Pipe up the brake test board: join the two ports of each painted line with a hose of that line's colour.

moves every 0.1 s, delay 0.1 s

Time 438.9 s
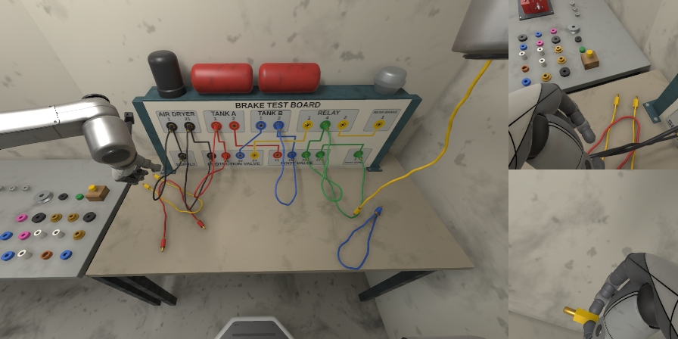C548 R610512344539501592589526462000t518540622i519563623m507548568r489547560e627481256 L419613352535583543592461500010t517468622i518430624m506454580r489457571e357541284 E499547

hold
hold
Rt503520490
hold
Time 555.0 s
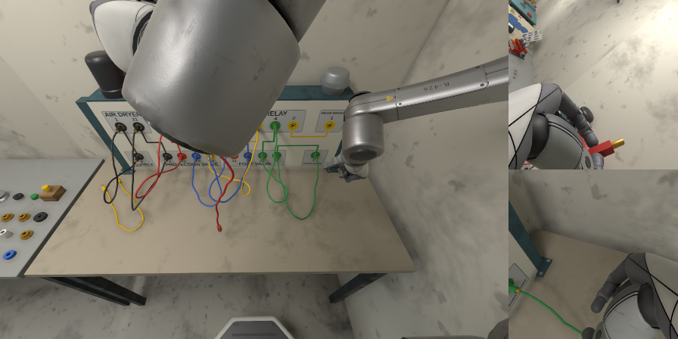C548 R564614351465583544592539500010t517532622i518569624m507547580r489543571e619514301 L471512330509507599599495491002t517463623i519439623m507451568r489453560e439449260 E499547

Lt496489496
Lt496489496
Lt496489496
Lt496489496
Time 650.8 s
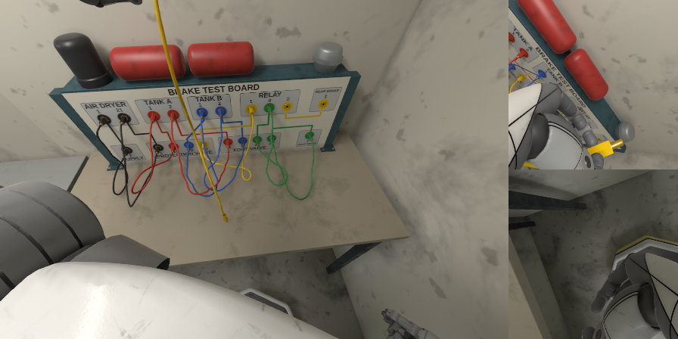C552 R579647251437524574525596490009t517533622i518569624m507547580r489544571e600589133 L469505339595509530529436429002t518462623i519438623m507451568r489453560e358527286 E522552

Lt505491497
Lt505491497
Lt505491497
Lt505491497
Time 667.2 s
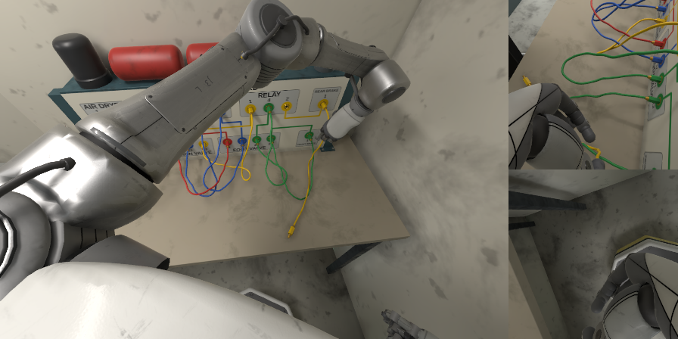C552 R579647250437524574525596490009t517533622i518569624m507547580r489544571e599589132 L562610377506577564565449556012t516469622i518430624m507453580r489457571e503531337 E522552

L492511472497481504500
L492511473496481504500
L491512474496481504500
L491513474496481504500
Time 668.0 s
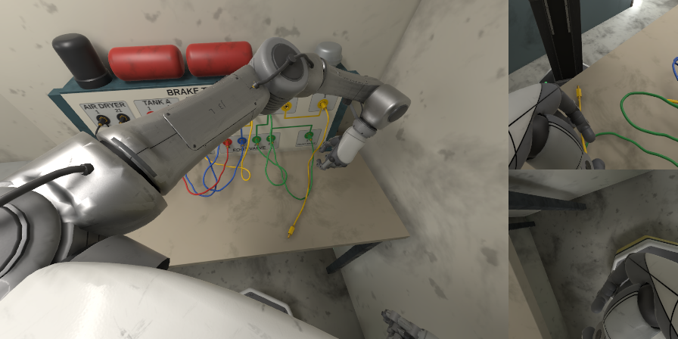C552 R578647250437524574525596490009t517533622i518569624m507547580r489544571e599589132 L554622354463581545528463589012t516469622i518430624m507453580r489457571e507545335 E522552

L489515477495482502500
L489516477495481502500
L489516478495481501500
L489516479495481501500
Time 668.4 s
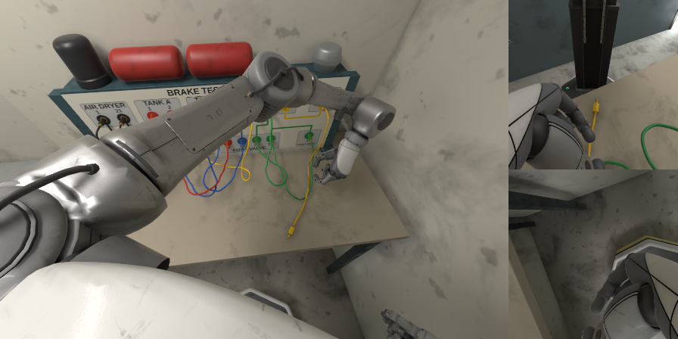C552 R578647250437524574525596490009t517533622i518569624m507547580r489544571e599589132 L550629344450582528504470595012t516469622i518430624m507453580r489457571e502551338 E522552

L488516480494481500500
L488517481494481500500
L488518481494481500500
L489517482494481500500
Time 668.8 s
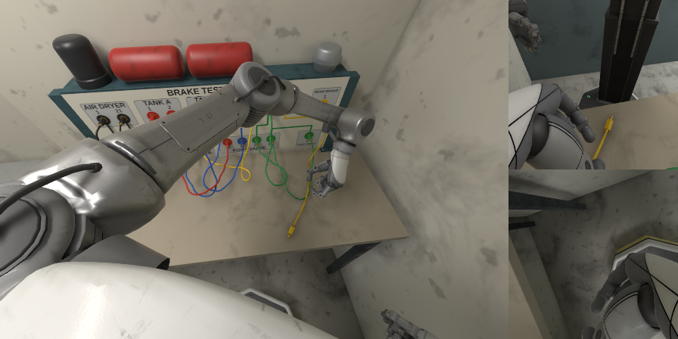C552 R579647250437524574525596490009t517533622i518569624m507547580r489544571e599589132 L545636335444583507478477595012t516469622i518430624m507453580r489457571e494558342 E522552

L489517484495481499500
L489518485495481499500
L489518486495481498500
L490518487494481498500
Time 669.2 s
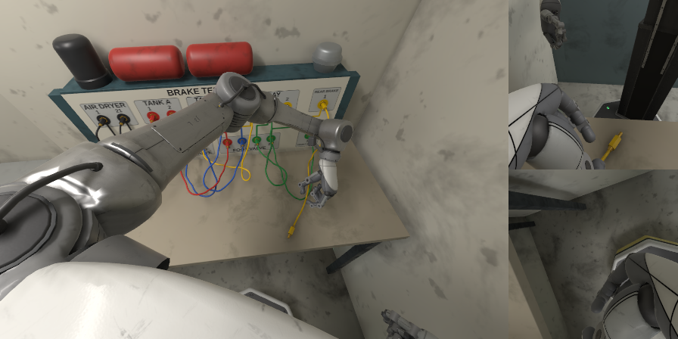C552 R579647250437524574525596490009t517533622i518569624m507547580r489544571e599589132 L541644327446583486453484587012t516469622i518430624m507453580r489457571e482565346 E522552

L490518488494481498500
L490518489495481498500
L491518491495481497500
L492518492495481497500
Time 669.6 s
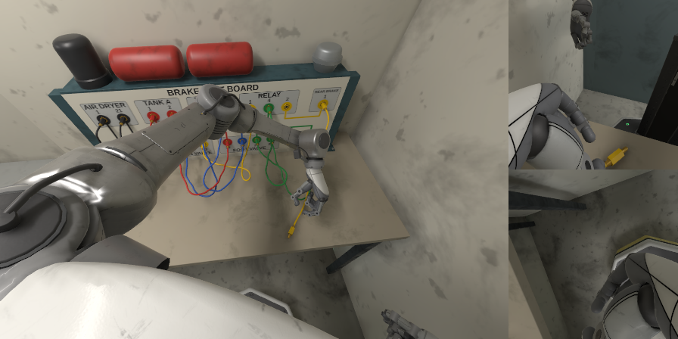C552 R579647250437524574525596490009t517533622i518569624m507547580r489544571e599589132 L539651322453582468434490574012t516469622i518430624m507453580r489457571e473571348 E522552

L492518494495481497500
L493518495496482496500
L494519496498488497500
L496518496499494498500
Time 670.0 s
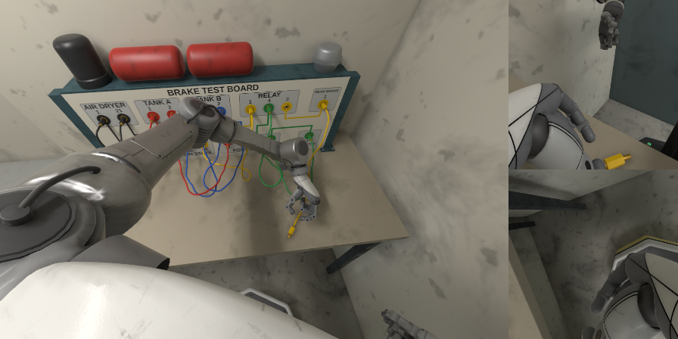C552 R579647250437524574525596490009t517533622i518569624m507547580r489544571e599589132 L537658319467581452416498555012t516469622i518430624m507453580r489457571e459579348 E522552

L498511498
L499504499500499500500
hold
hold
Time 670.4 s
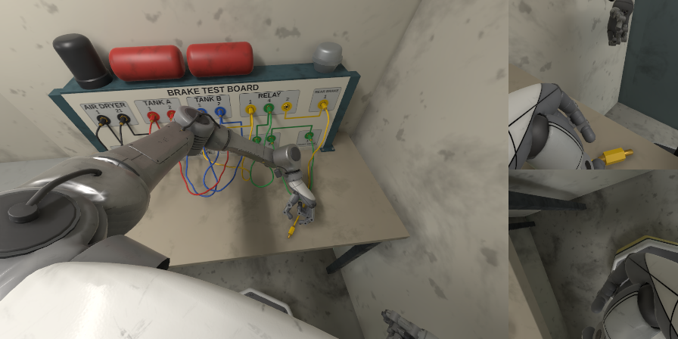C552 R579648250437524574525596490009t517533622i518569624m507547580r489544571e599589132 L536663319470581449413499550012t516469622i518430624m507453580r489457571e457584347 E522552

hold
hold
hold
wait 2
L495504492503499498500
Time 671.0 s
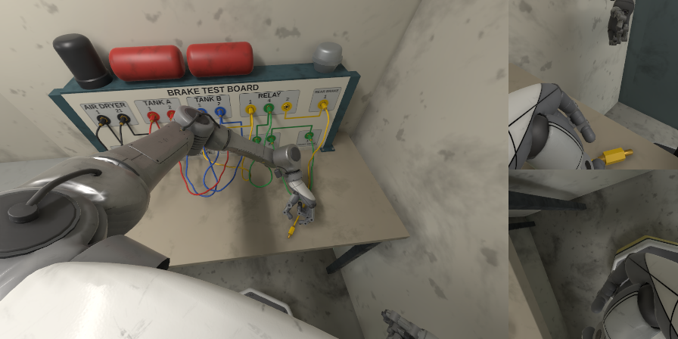C552 R579647250437524574525596490009t517533622i518569624m507547580r489544571e599589132 L536663319470581449413499550012t516469622i518430624m507453580r489457571e457583347 E522552

L491509486506498496500
L490512485505498496500
L493513489
L496512495
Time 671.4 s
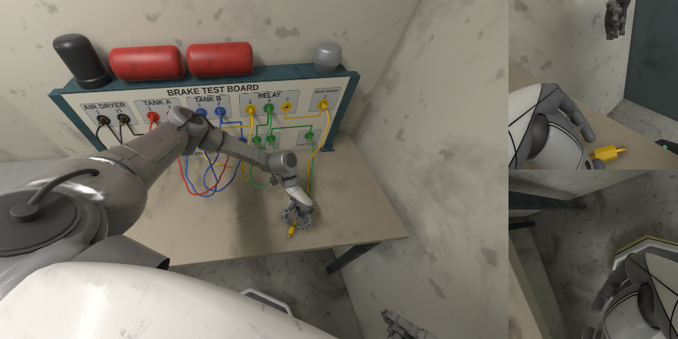C552 R579647250437524574525596490009t517533622i518569624m507547580r489544571e599589132 L534667315475585453412500548012t516469622i518430624m507453580r489457571e452584347 E522552

L498510498
hold
hold
L499499499
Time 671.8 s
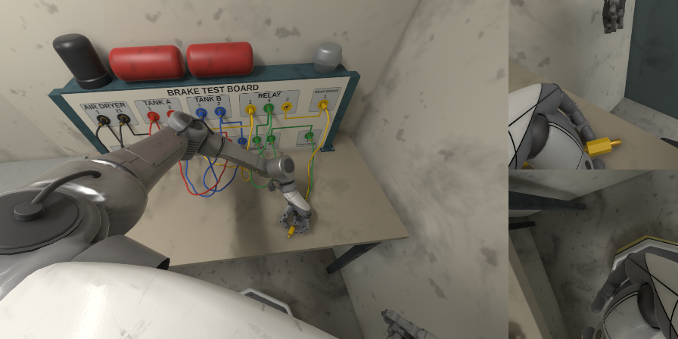C552 R579648250437524574525596490009t517533622i518569624m507547580r489544571e599589132 L533671313475585453412500548012t516469622i518430624m507453580r489457571e452587346 E522552

Lt501496500i500503500
Lt501495500i500505500
Lt501495500i500505500
Lt501495500i501505500
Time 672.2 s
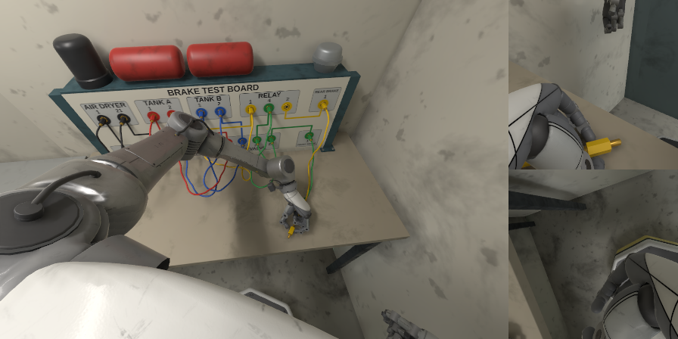C552 R579647250437524574525596490009t517533622i518569624m507547580r489544571e599589132 L533671313475585454412500548006t517465622i518433624m507453580r489457571e452587346 E522552

Lt501495500i500502500
Lt500496499i501504498
Lt501489496i502512494m500500497r500499497
Lt502482492i504519489r500500497
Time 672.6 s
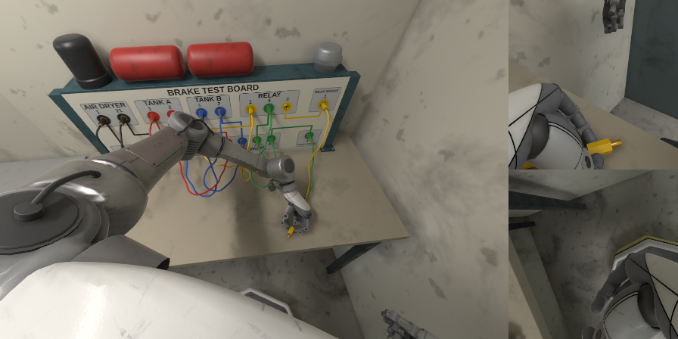C552 R579647250437524574525596490009t517533622i518569624m507547580r489544571e599589132 L533671313475585454412500548003t517462623i518434624m507453580r489457571e452587346 E522552

L499498500t502480491i504520489m500500496r500500497
L499494500t502480492i503520489m500500497r500500497
L499488500t502481492m500500497r500500497
L499483500t502481492m500500497r500500497
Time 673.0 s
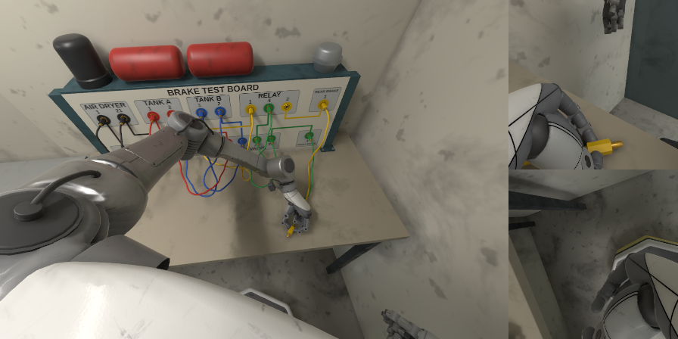C552 R579647250437524574525596490009t517533622i518569624m507547580r489544571e599589132 L533670313475585454412500548000t518461621i519436623m507453575r489456567e452586346 E522552

L499479499t502481493m500500497r500499497
L499476499t502481493m500500497r500499497
L499480499t502481493m500500497r500499497
L498489500t501481493m500500497
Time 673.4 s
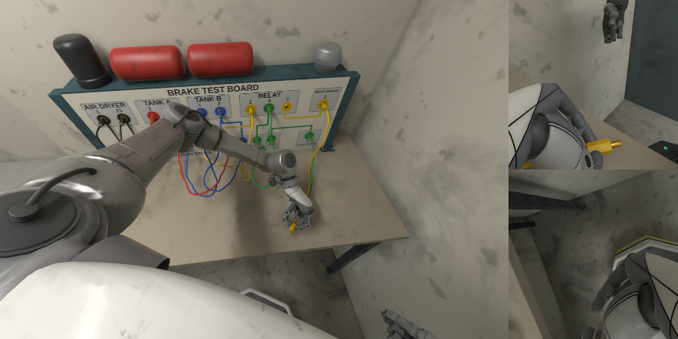C552 R579647250437524574525596490009t517533622i518569624m507547580r489544571e599589132 L533662313475585454412500548000t518460621i519436623m507453571r489456563e450581348 E522552

L499497500t501481493m500499498r500499498
Lt501481492m500499498
Lt501481492r500498499
Lt501481492
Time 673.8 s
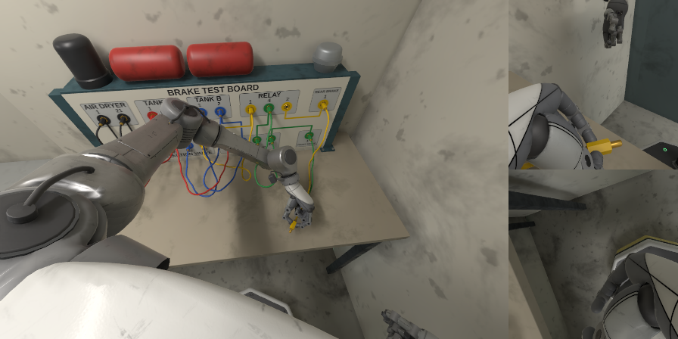C552 R579647250437524574525596490009t517533622i518569624m507547580r489544571e599589132 L533660314475585454412500548000t518460621i519436623m507452568r489455561e450579349 E522552

Lt501481493
Lt501481493
Lt501481493
Lt501481492i504521488
Lt501481492
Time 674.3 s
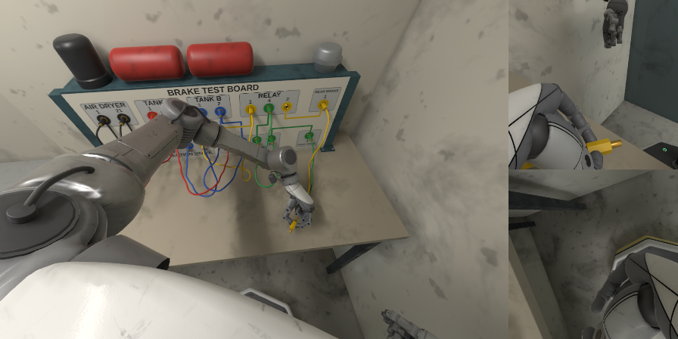C552 R579647250437524574525596490009t517533622i518569624m507547580r489544571e599589132 L533660314475585454412500548001t518460621i519436623m507452567r489453560e450579349 E522552

Lt501481492
Lt502482493
L499498499t501482493
L500489496t501482493
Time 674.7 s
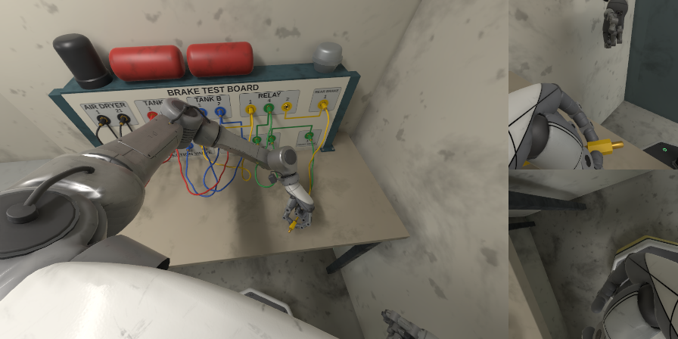C552 R579647250437524574525596490009t517533622i518569624m507547580r489544571e599589132 L533660313475585454412500548000t518460621i521436624m507452567r489453560e450579349 E522552

L500478492500501500500t502482493
L501468492500504500500t502482493
L502463495501508500500t502482493i502521488
L502467498501514501500t502482493
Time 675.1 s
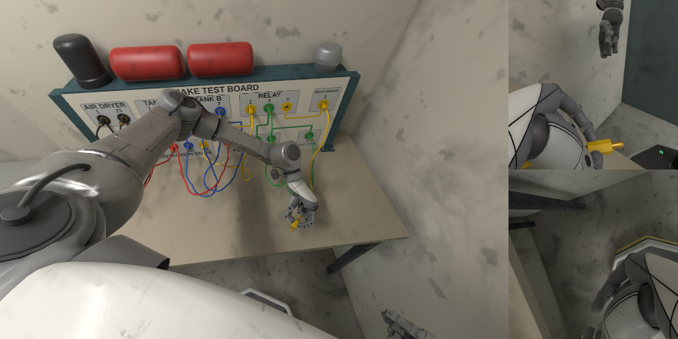C552 R579647250437524574525596490009t517533622i518569624m507547580r489544571e599589132 L534650311473585455414500551000t518460621i521436624m507452567r489453560e450574351 E522552

L502474501501518501500t502482493
L502479503500519501500t502482493
L502480505501519501500t502481493
L501480507501520502500t502482493
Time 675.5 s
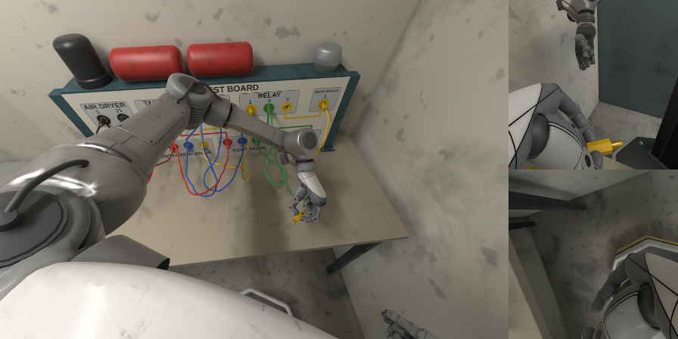C552 R579648250437524574525596490009t517533622i518569624m507547580r489544571e599589132 L534640312463585464429498570001t518460621i519436623m507452567r489453560e458566352 E522552

L501480508502520501500t502482493
L501481509502519501500t502481493
L501481510502519501500t502481493
L501482512501520501500t502482493
